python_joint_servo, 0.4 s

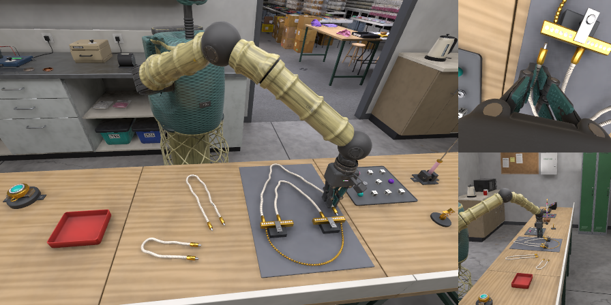R joints 120 -15 30 64 -24 -58 -116, 858 191 37, 3 -2 -100, -39 -92 1, 7. Torso joints 544. Base. Camera 1123 -371 625, -69 39 -61, 47 88 2
arm.servo_j([2.091, -0.262, 0.525, 1.122, -0.426, -1.009, -2.022])
arm.gripper.move(0.007)
torso.move(0.544)
base.move(0.000, 0.000, 0.000)

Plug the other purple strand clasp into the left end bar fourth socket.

arm.servo_j([2.091, -0.262, 0.518, 1.116, -0.438, -1.001, -2.031])
arm.gripper.move(0.000)
